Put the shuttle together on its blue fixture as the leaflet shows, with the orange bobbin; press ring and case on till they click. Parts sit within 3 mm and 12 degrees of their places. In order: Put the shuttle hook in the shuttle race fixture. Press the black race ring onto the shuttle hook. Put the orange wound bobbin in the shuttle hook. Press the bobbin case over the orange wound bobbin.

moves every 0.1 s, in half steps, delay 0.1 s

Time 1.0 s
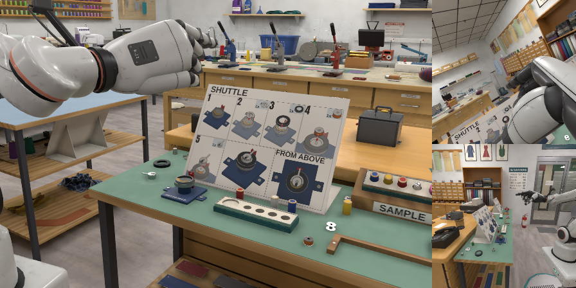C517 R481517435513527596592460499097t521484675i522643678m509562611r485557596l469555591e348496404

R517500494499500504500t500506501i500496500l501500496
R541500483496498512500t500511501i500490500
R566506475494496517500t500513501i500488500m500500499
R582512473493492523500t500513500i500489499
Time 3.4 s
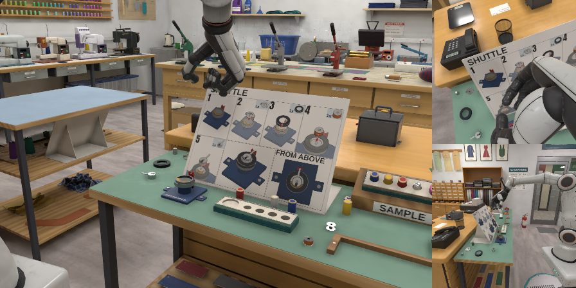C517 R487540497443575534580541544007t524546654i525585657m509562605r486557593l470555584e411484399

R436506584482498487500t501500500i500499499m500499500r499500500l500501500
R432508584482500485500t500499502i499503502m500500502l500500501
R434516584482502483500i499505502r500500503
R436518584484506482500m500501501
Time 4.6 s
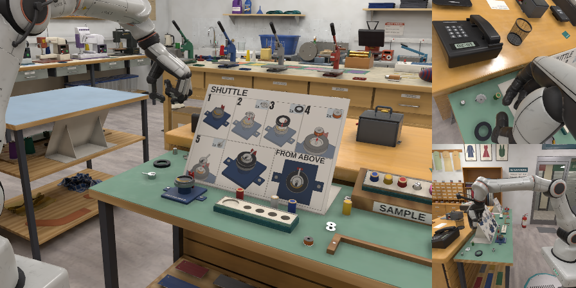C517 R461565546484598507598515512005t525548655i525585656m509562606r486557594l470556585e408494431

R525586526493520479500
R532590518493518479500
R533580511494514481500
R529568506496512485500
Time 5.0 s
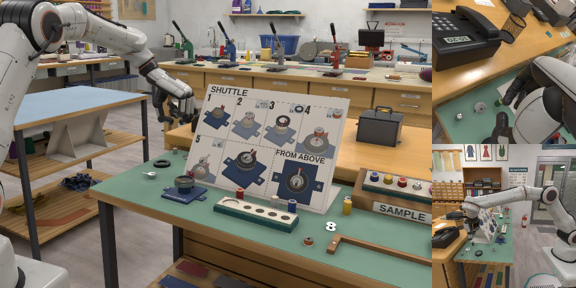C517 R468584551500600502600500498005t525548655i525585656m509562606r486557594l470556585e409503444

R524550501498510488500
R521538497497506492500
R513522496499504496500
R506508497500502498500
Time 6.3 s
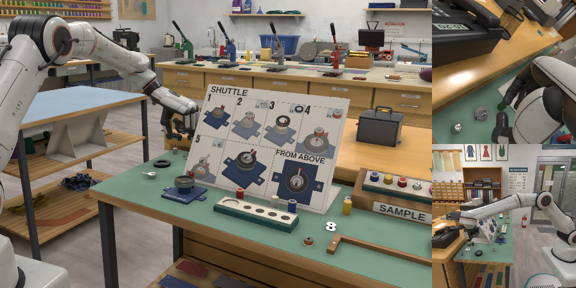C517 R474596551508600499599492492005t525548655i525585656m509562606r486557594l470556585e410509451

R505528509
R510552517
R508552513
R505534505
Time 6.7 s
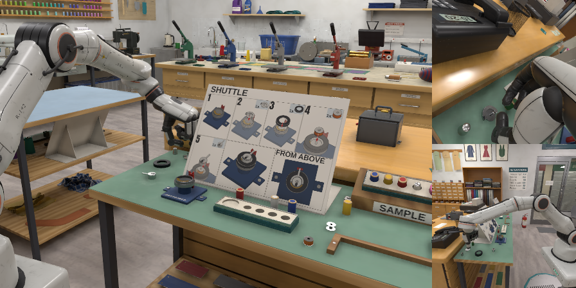C517 R475603554508600499599492491005t525548655i525585656m509562606r486557594l470556585e411513455

R502524500
R500524500
R500522500
R500516498
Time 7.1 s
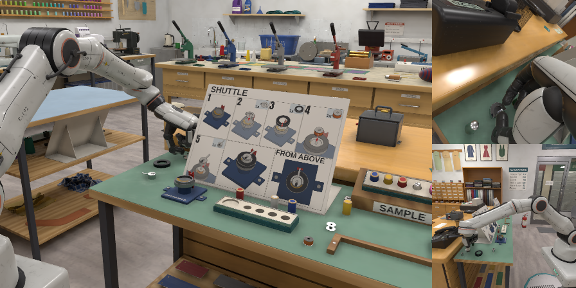C517 R475610555508600499599492492005t525548655i525585656m509562606r486557594l470556585e412516457

hold
R500500498
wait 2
R500502498
R500504498
hold
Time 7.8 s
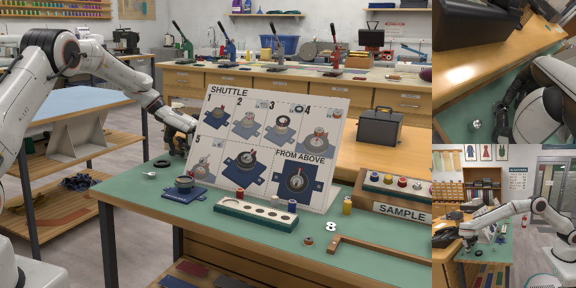C517 R475611555508600499599492491005t525548655i525585656m509562606r486557594l470556585e412517457

hold
R501498496t500503500i500497500
R501494496t500505500i501495500
R500494498
Rt500504500i501495500
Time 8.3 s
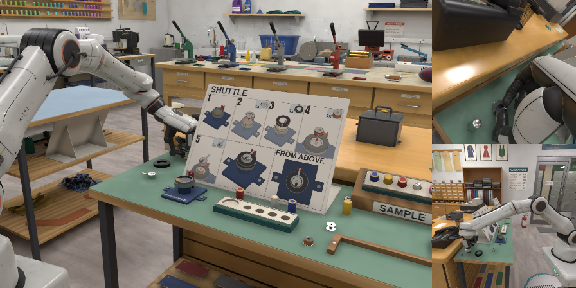C517 R475611554508600499599492491000t525551654i526583657m509562606r486557594l470556585e412516457

Ri500495500
Rt500503500i500495500
R500500498t500499500i500499500
Rt500501499i500498498m500500499r500500499l501500499
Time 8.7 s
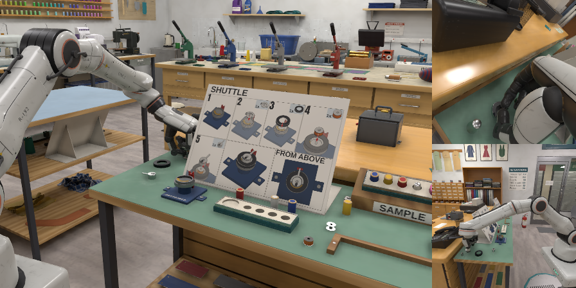C517 R475611554508600499599492491000t525554655i526578657m509562605r486557594l470556585e412516457

R500502498t500502498i500497497m500499495r500500496l501500496
hold
Rt500503499i500497499m500500495r500500496l501501496
Rm500500495r500500496l501501496
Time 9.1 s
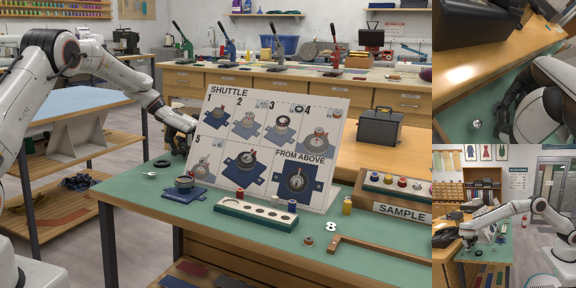C517 R475611554508600499599492491000t524554654i526577656m509561601r486557590l470556581e412517457

R500490498r500501496
R498482498m500500496r500501496l500501497
R500468498m500500496r500501496l500501497
R501460496
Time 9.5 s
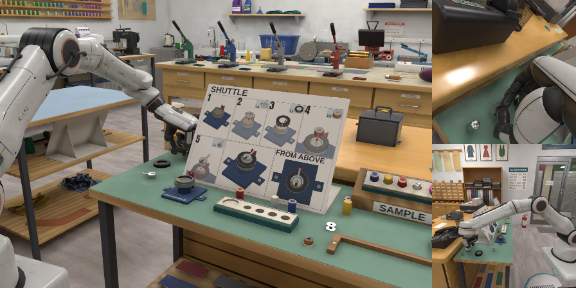C517 R475609554508600499599492492000t524554654i526577656m509561596r486558585l470557577e412516457

R501470496m500501497r499501497l500501498
hold
Rm500502498r499502499
R500498498
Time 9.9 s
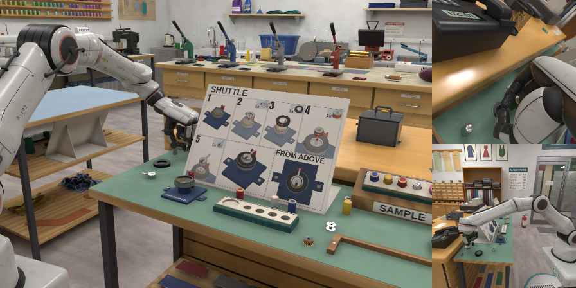C517 R475605554508600499599492492000t524554654i526577656m509562592r485559582l469559574e411514455

hold
hold
R499480496503500494500
R497458494506500489500
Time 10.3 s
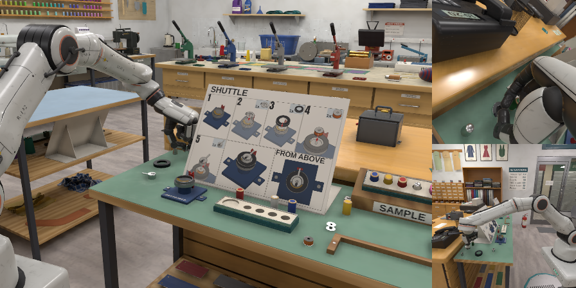C517 R475604554509600499599491491000t524554654i526577656m509564591r485560582l469559574e411514455

R490442483509498481500
R486442470510496473500
R482444451512496469500
R481454435510494471500
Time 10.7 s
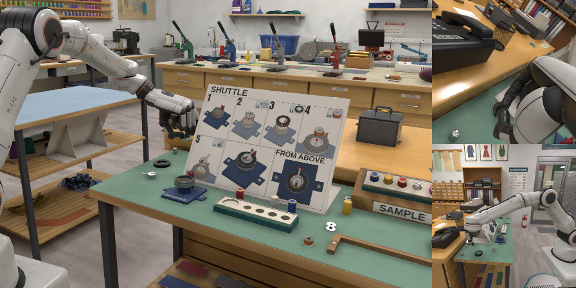C517 R474592550525597507597476493000t524554654i526577656m509564591r485560582l469559574e407506448

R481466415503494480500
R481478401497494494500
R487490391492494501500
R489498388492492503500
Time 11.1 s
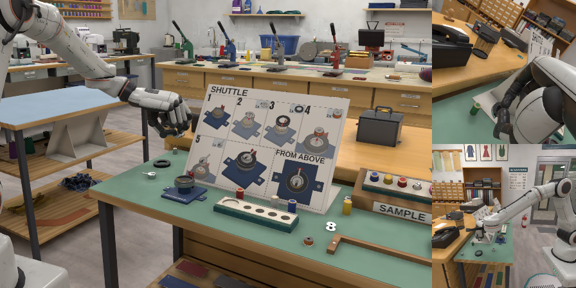C517 R470585532535593511593465497000t524555654i526577656m509564591r485560582l469559574e401493431

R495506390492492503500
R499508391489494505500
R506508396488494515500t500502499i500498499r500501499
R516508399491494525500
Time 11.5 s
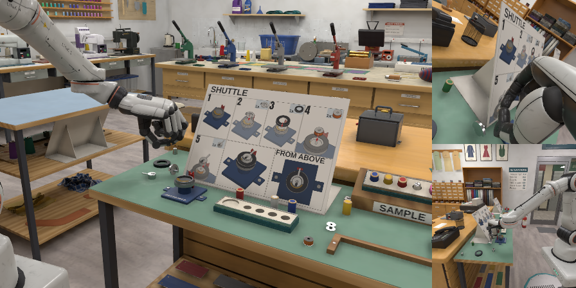C517 R468587508532594508594468506000t524556653i527575656m509564591r485560582l469559574e398485411

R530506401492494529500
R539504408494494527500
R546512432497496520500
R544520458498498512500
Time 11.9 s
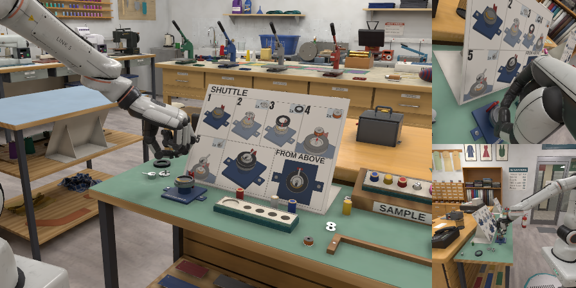C517 R474589487512599505599488511000t524557653i527575655m509564591r485560581l469559574e395482393

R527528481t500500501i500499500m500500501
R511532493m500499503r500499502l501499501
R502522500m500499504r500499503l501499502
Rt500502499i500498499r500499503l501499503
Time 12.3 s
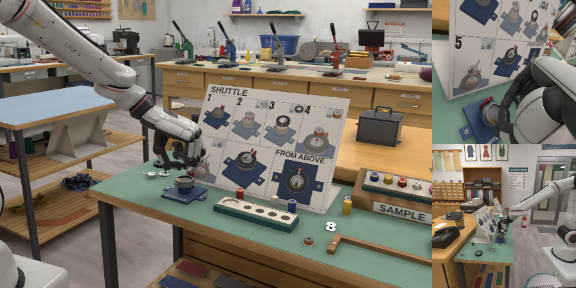C517 R479595484508600505599492512000t524556654i526575656m510563593r486560583l469558575e396482393

Rt501503499i501497499m500500501r500500501l501500500
Rm500501498r500501498l500501499
R500496500t500501500i500499500m500500499
R502484514499492504500t500498500i499502500m499500502r500499501l501499501
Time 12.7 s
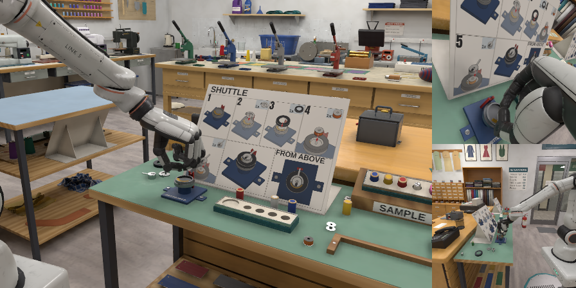C517 R479595484509600504599491512000t525557654i527575656m510563593r486560583l469558576e397482394

R506468533499484508500t500494500i499507500m499501505r500497505l500499502
R506456543499478510500t500492501i499510501m499499509r500499504l501497505
R504452545501472510500t500493501i499508501m500500506r500500503l501497505
R502450543501470508500r500500503l501498504
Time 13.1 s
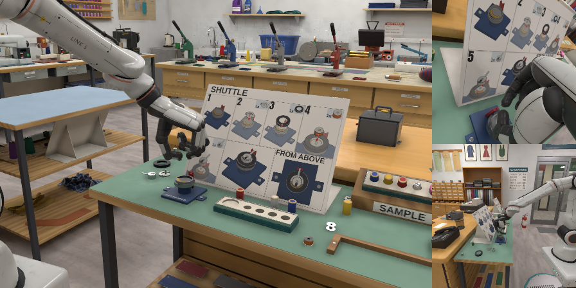C517 R479588491502600504597497525001t524550655i526583657m509562601r486558587l469556579e397482395

R501452540503470506500m500500503r500500503
R495460534503468506500r500500503l501500502
R492466529503468505500r500500503l501501502
R487474524504468503500m500500502r500500503
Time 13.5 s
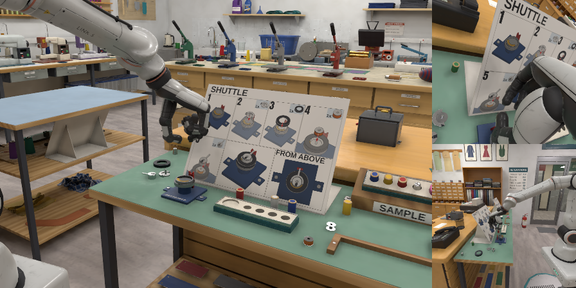C517 R479579500496600504588501547005t524548655i525586657m509562604r486558591l470554583e398482395

R483482520504468503500m500500501r500499502l500501501
R482492516504468503500
R482500514504468503500
R478508511502468500500
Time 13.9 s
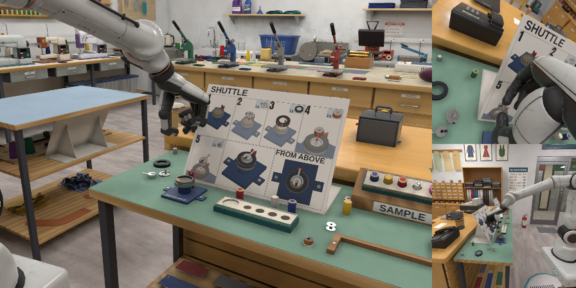C517 R475576505494600505574502567005t524548655i525586657m509562605r486557593l470555584e399482395

R476514511502468498500
R475522509502468498500
R477526509503468496500
R479530509503468496500
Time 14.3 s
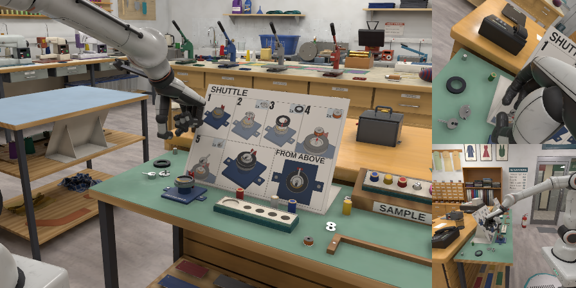C517 R470580507495600504555500583005t524548655i525586657m509562605r486557593l470555584e400482396

R479532509503468494500
R483534510503470492500
R483536510503470492500
R486536510503472490500
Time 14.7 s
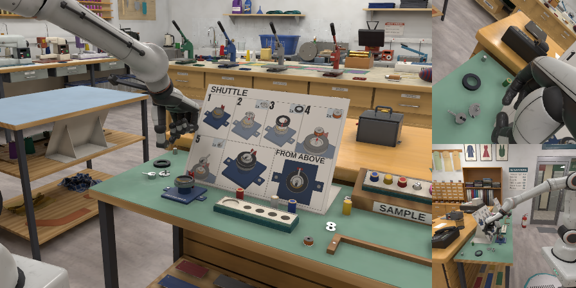C517 R467587510500600504533496594005t524548655i525586657m509562605r486557593l470555584e402483399

R490536511504472488500
R492538511502472486500
R496538512502474486500
R499534510504478486500
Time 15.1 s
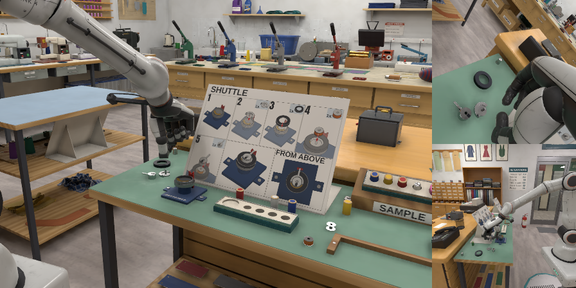C517 R466595513509599506512493599005t524548655i525586657m509562605r486557593l470555584e405484403

R503528508504482488500
R501514504503490492500
R500504502
R498498498500500500500
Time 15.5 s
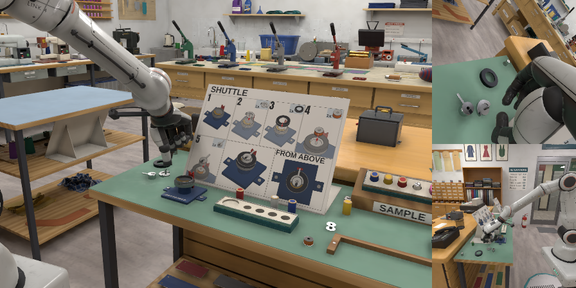C517 R466600515516598509500491600005t524548655i525586657m509562605r486557593l470555584e407485406

hold
hold
R489514507
R482530516
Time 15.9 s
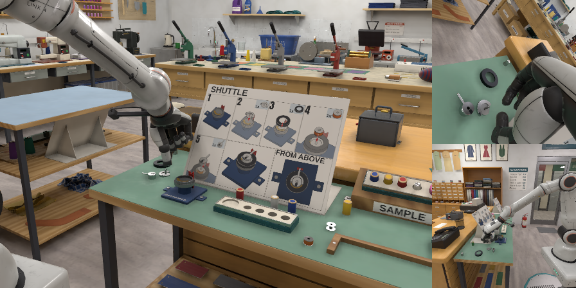C517 R466600515516598508500491600005t524548655i525586657m509562605r486557593l470555584e407485406

R484534512
R493528505
R496526499
R498526500
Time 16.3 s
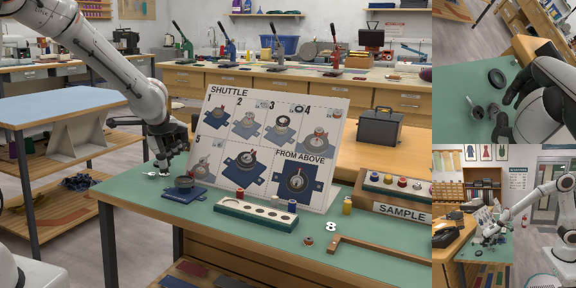C517 R464608518516598508500492600005t524548655i525586657m509562605r486557593l470555584e409486410

R500520500
R500516498
hold
hold
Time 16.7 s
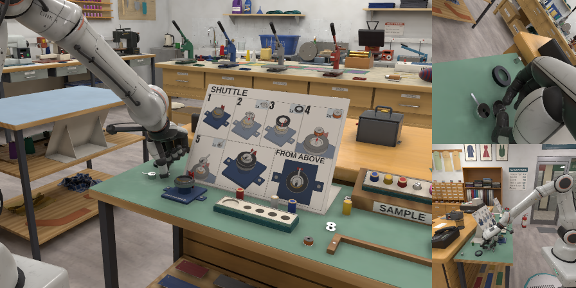C517 R463611518516598508500492600004t524549654i525586657m509562605r486557593l470555584e411487412

hold
R498502498t500503501i500495500
R499496496
Rt500503501i500495500
Rt500503500i501495500
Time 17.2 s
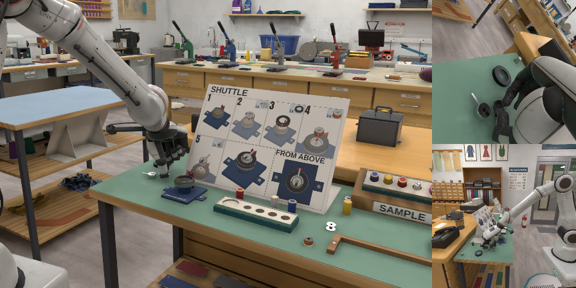C517 R463611517516598508500492600000t524551654i525582657m509562605r486557593l470555584e410486412

R500498500t500504500i501495500
Ri501494500
Rt500499500i500495500
R500500498t500501499i500498498m500500499r500500499
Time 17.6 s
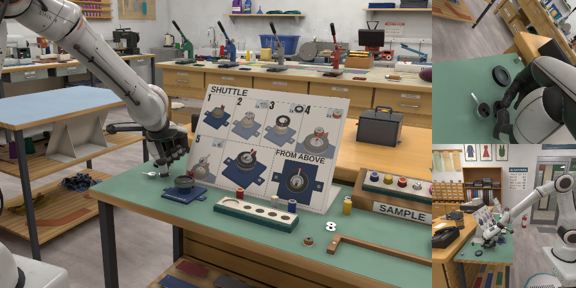C517 R463611518516598508500492600000t524554655i526577658m509562605r486557593l470555584e410486412

R500502498t501503498i501497497m500500496r500500496l501500496
Rm500500495
Rt501505499m500500495r500500496l501501496
Rt500504499i500497499m500500495r500500496l501501496
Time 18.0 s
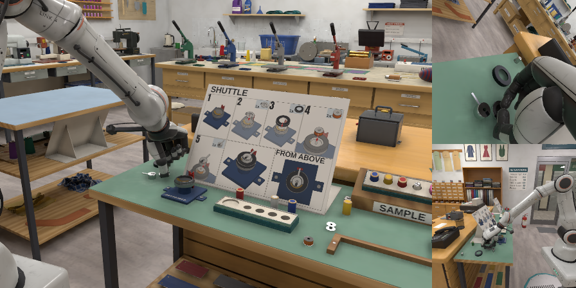C517 R463611517516598508500492600000t524554654i527576656m509562601r486557590l470556581e410486412

R500492498m500500496r500500496
R500482498m500500496r500501496l500501497
R500468500m500500496r499501497l500501497
R498460498t500502499i500498499m500501498r499502498l500501498
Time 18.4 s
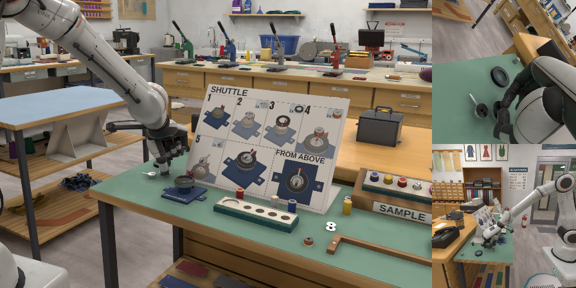C517 R464609517516598508500492600000t524554654i526577657m509562595r486557585l470557577e410486411

R498470498m500501500r499502500l500500501
Rm500500502
Rr500500501
hold
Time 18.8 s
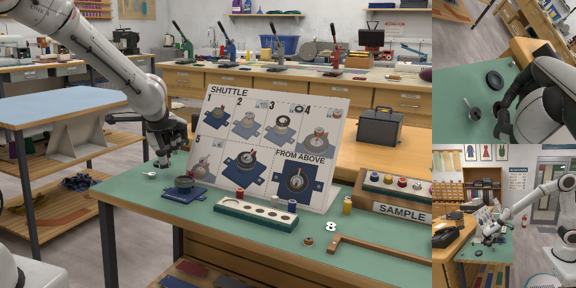C517 R463604517516598508500492600000t524554654i526577657m509562595r486559585l469557577e408485408

hold
hold
R500498500
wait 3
R501480496502504500500
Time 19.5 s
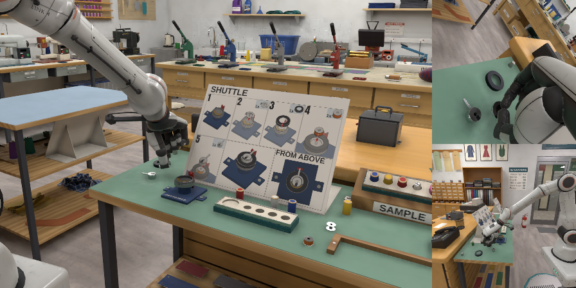C517 R463604518516598508500492600000t524554654i526577657m509562595r486558585l469557577e408485409

R503462492502508502500
R506452487503518505500
R511456481505530509500
R513462480505534511500t501502499i501497498
